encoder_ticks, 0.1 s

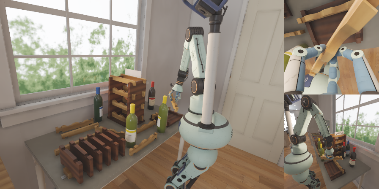R joints 58 22 132 35 27 60, 217 -283 201, 15 9 -99, -85 -50 -17, 13, tips 0 -22 146, 6 8 141, -6 8 141. Torso joints 303. Base. Camera -82 1073 663, 40 -87 -30, -90 -43 7
2705,2302,3548,2445,2352,2729,13,0,-22,146,6,8,141,-6,8,141,303,0,0,2048

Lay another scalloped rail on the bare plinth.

2709,2354,3550,2493,2330,2821,0,0,-5,137,-3,-1,134,3,-2,134,303,0,0,2048
